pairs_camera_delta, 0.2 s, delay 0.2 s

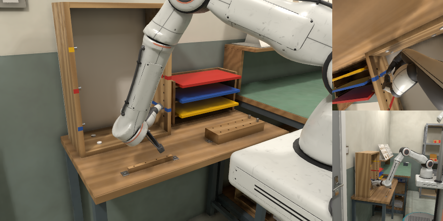R -39 -9 1078, 52 -50 70, -60 37 71, 0, tips 25 53 155, 26 80 157, 9 62 100, -14 58 89, -30 57 80. Base. Camera 480, 0 -94 -35

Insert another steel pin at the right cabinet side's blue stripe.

position x=+4 y=-1 z=+2 rotation rx=+0.0 ry=-0.2 rz=+0.1 thumb thumb_x=+0 thumb_y=+1 thumb_z=-1 index index_x=+0 index_y=-1 index_z=-1 middle middle_x=+0 middle_y=+0 middle_z=+0 ring ring_x=+0 ring_y=+0 ring_z=+0 little little_x=+0 little_y=+0 little_z=+0 | base forward=+0 left=+0 turn_left=+0.0
